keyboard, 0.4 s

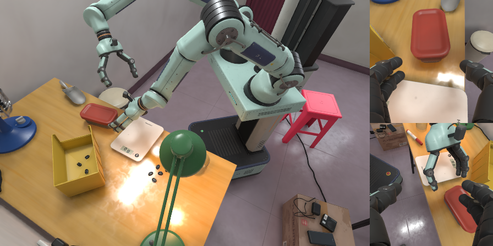R -251 640 766, 38 72 -58, -76 -12 -64, 114, tips 0 -69 176, 15 68 178, -15 68 178. L -250 763 636, -67 72 20, 28 0 96, 110, tips 0 67 177, 15 -65 178, -15 -66 178. Camera 1590, 5 78 62, 100 -7 0

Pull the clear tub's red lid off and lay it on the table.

L> a36 f32 w10
